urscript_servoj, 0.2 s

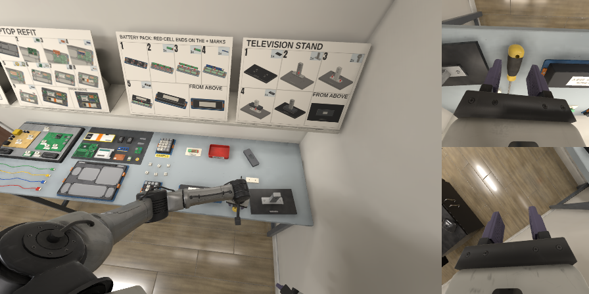R joints -14 31 -20 124 54 -81 117, 261 -155 181, -5 57 -82, 100 9 0, 48. L joints 21 19 -47 81 29 -84 64, 448 144 70, 0 0 -100, -42 91 0, 48. Torso joints 576. Base. Head 40 56. Camera 214 46 913, 43 36 -83, 64 -77 0
servoj([-0.2476, 0.5490, -0.3494, 2.1592, 0.9511, -1.4110, 2.0370]) # right
rq_move(126) # right
servoj([0.3729, 0.3328, -0.8171, 1.4195, 0.5000, -1.4645, 1.1256]) # left
rq_move(124) # left
set_torso([0.576])
set_base([0.000, 0.000, 0.0000])
set_head([0.6976, 0.9759])

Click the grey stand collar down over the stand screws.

servoj([-0.2494, 0.5514, -0.3474, 2.1598, 0.9529, -1.4106, 2.0361]) # right
servoj([0.3728, 0.3305, -0.8181, 1.4191, 0.4992, -1.4648, 1.1269]) # left
set_base([0.006, -0.008, -0.0742])
set_head([0.6962, 0.9759])
